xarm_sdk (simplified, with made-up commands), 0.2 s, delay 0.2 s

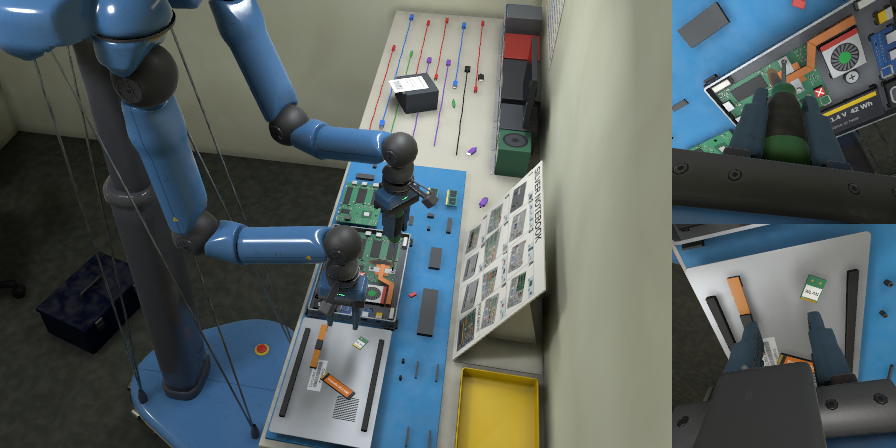R 434 -248 110, 0 0 -100, 100 -1 0, 44. L 510 -3 167, 0 -1 -100, -64 -76 0, 30. Base. Camera 618 -1194 1259, -15 73 -67, 98 19 -1
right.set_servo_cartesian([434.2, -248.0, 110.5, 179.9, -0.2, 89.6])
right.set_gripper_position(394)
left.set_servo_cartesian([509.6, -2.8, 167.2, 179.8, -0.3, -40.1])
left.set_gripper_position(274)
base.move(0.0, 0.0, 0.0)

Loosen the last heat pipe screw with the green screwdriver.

right.set_servo_cartesian([434.2, -247.8, 110.5, 179.9, -0.2, 89.6])
left.set_servo_cartesian([509.8, -2.9, 170.9, 179.9, 0.2, -47.3])
left.set_gripper_position(182)
base.move(-0.1, -0.1, 0.0)
